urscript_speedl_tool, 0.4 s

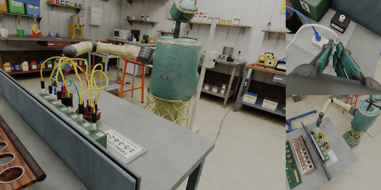R -519 375 1095, -25 79 -57, -90 3 44, 10. Base. Camera 467, 4 34 94, 99 -11 0

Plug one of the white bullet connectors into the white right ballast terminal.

speedl(in_tool([-0.021, 0.002, 0.029, 0.00, 0.00, 0.00]), a=5)
rq_move(255)
set_base([0.000, 0.000, 0.000])
